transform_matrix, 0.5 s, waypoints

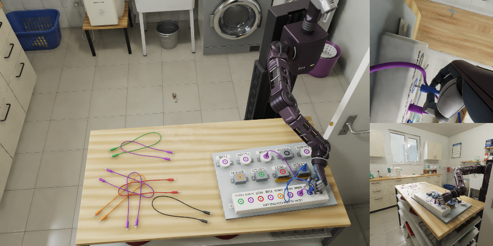R 703 -311 85, 27 -85 -46, 96 24 13, 0, tips 13 30 89, 16 47 92, 6 37 53, -9 36 47, -18 35 43. Base. Camera 1149 -1002 1427, -58 18 -79, 33 94 -3
matrix: -0.002 0.964 0.266 0.703 0.477 0.235 -0.847 -0.311 -0.879 0.125 -0.461 0.085; gripper: 0.000; thumb: 0.013 0.030 0.089; index: 0.016 0.047 0.092; middle: 0.006 0.037 0.053; ring: -0.009 0.036 0.047; little: -0.018 0.035 0.043
base: 0.000 0.000 0.000

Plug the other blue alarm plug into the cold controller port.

matrix: -0.004 0.964 0.266 0.703 0.477 0.236 -0.847 -0.312 -0.879 0.124 -0.461 0.078; thumb: 0.017 0.045 0.080; index: 0.019 0.031 0.081; middle: 0.006 0.038 0.053; little: -0.018 0.034 0.044
